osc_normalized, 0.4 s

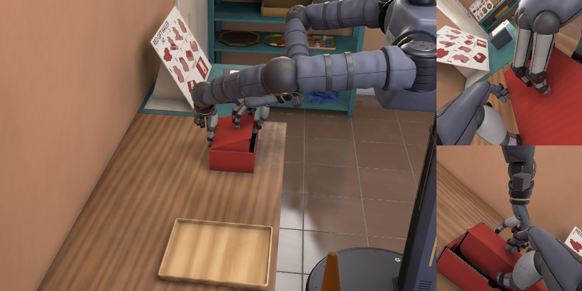R 505 -6 903, 35 5 -93, 92 14 36, 41, tips 15 17 125, 24 73 125, 6 74 125, -10 40 65, -21 39 59. L 615 -1 863, 0 0 -100, -12 99 0, 71, tips 15 -4 125, 24 -90 125, 6 -90 125, -10 -40 66, -21 -39 59. Base. Camera 361 1552 1763, 13 -85 -51, -99 -15 0

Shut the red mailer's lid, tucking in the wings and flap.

[0.000, 0.000, 0.000, 0.000, 0.000, 0.000, 0.47, 0.000, 0.000, 0.000, -0.005, -0.006, -0.005, 0.000, -0.003, -0.006, 0.000, 0.000, -0.017, 0.000, 0.006, -0.014, 0.000, 0.000, 0.000, 0.000, 0.000, 0.000, -0.50, -0.002, 0.001, -0.007, 0.000, 0.000, 0.000, 0.000, 0.000, 0.000, 0.000, 0.000, 0.000, 0.000, 0.000, 0.000, 0.000, 0.000, 0.000]
